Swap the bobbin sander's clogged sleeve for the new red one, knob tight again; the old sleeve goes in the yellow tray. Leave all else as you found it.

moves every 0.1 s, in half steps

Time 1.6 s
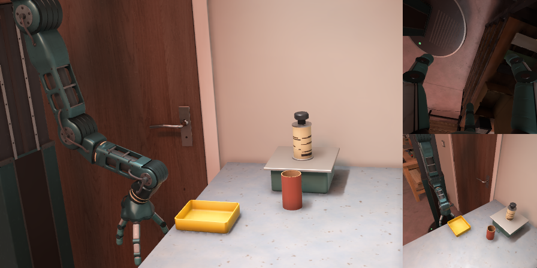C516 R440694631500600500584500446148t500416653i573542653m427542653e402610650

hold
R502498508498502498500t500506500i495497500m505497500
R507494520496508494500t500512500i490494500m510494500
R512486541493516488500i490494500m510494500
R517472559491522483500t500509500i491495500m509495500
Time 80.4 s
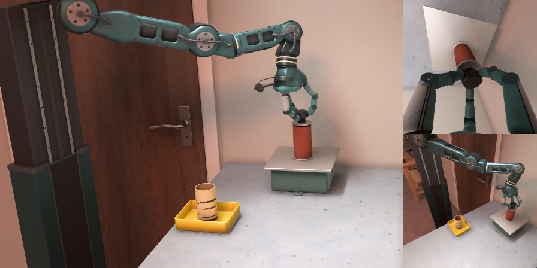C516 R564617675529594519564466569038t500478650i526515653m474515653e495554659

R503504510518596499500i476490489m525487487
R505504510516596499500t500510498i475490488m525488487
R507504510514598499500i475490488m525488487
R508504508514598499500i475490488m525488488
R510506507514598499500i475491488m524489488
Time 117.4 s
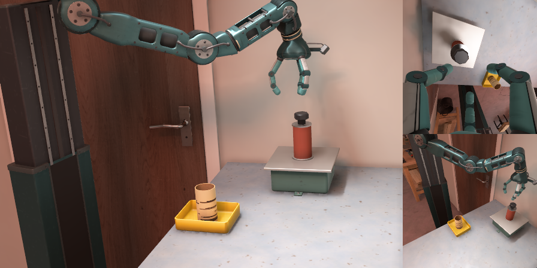C516 R560599675492597478444477421075t500454652i540523653m460523652e494559658

hold
hold
hold
hold
hold
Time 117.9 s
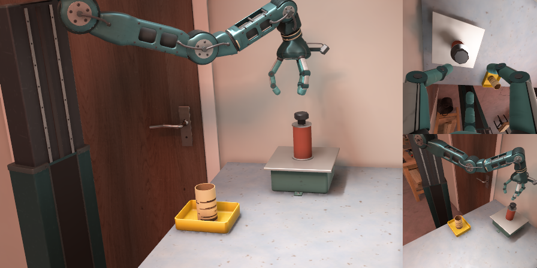C516 R560599675492597478444477421075t500454652i540523653m460523652e494559658

done
